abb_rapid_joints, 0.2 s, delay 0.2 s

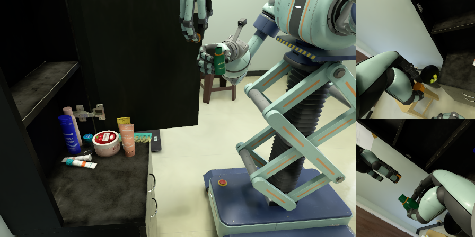R joints 27 4 -56 122 1 -44 113, 414 211 359, 0 100 0, 100 0 1, 19, tips 17 30 124, 21 64 124, 4 62 125, -12 59 121. L joints 112 50 -85 121 77 -116 107, 479 248 432, 0 1 -100, -71 -70 -1, 13, tips 15 -30 124, 24 -59 126, 6 -57 126, -10 -42 56. Torso joints 278. Camera 557 781 540, -6 -85 -52, -100 7 0
T_ROB_R: MoveAbsJ [27.1,4.1,-56.0,122.0,0.6,-43.9,113.1], vmax, fine, tool0;
T_ROB_R: g_MoveTo 18.6;
T_ROB_R: Set_thumb [17.0,29.6,124.0];
T_ROB_R: Set_index [21.0,64.3,124.4];
T_ROB_R: Set_middle [3.9,62.1,125.4];
T_ROB_R: Set_ring [-12.4,59.0,121.0];
T_ROB_L: MoveAbsJ [111.8,49.6,-84.7,121.0,76.8,-116.2,106.7], vmax, fine, tool0;
T_ROB_L: g_MoveTo 13.1;
T_ROB_L: Set_thumb [15.4,-30.2,124.2];
T_ROB_L: Set_index [24.3,-59.4,125.9];
T_ROB_L: Set_middle [5.8,-57.2,125.6];
T_ROB_L: Set_ring [-10.0,-42.2,56.3];
Set_torso [277.7];

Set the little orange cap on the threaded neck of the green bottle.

T_ROB_R: MoveAbsJ [27.1,4.1,-56.0,122.0,0.7,-44.0,113.1], vmax, fine, tool0;
T_ROB_R: g_MoveTo 3.6;
T_ROB_R: Set_thumb [17.9,58.6,112.9];
T_ROB_R: Set_index [20.6,50.4,119.9];
T_ROB_R: Set_middle [4.8,51.1,120.3];
T_ROB_R: Set_ring [-11.7,55.3,119.5];
T_ROB_L: MoveAbsJ [122.3,48.8,-92.4,129.7,87.8,-114.2,118.7], vmax, fine, tool0;
T_ROB_L: g_MoveTo 0.3;
T_ROB_L: Set_thumb [17.0,-44.2,120.4];
T_ROB_L: Set_index [22.5,-52.3,123.5];
T_ROB_L: Set_middle [5.4,-51.2,122.6];
T_ROB_L: Set_ring [-10.0,-41.8,57.0];
